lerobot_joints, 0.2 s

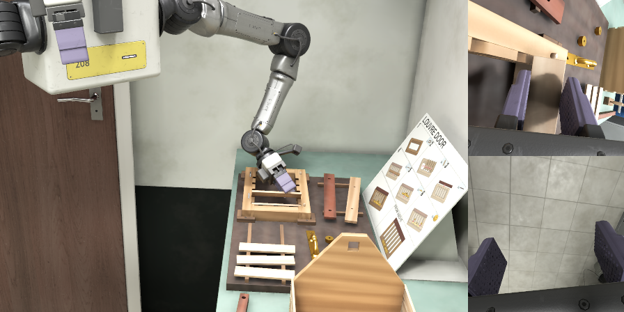R joints 117 50 -91 102 -73 98 -15, 503 -251 631, 13 6 -99, 93 -36 10, 94. L joints 29 76 -110 109 -55 -58 20, 268 455 87, 82 7 -57, 54 -46 71, 33. Torso joints 526. Base. Camera 1348 -591 840, -72 56 -40, 61 79 2
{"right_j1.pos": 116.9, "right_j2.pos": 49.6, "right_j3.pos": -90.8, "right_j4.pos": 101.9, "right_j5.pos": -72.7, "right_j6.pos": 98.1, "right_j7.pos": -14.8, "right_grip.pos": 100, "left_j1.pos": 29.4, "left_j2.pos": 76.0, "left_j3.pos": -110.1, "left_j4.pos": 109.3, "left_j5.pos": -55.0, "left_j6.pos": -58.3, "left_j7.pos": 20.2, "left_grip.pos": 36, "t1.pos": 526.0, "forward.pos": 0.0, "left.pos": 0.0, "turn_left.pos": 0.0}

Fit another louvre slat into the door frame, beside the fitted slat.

{"right_j1.pos": 116.9, "right_j2.pos": 49.6, "right_j3.pos": -90.7, "right_j4.pos": 101.9, "right_j5.pos": -72.7, "right_j6.pos": 98.1, "right_j7.pos": -14.8, "right_grip.pos": 100, "left_j1.pos": 29.2, "left_j2.pos": 75.9, "left_j3.pos": -110.2, "left_j4.pos": 108.9, "left_j5.pos": -55.3, "left_j6.pos": -58.3, "left_j7.pos": 20.6, "left_grip.pos": 2, "t1.pos": 526.0, "forward.pos": 0.0, "left.pos": -0.1, "turn_left.pos": 0.0}
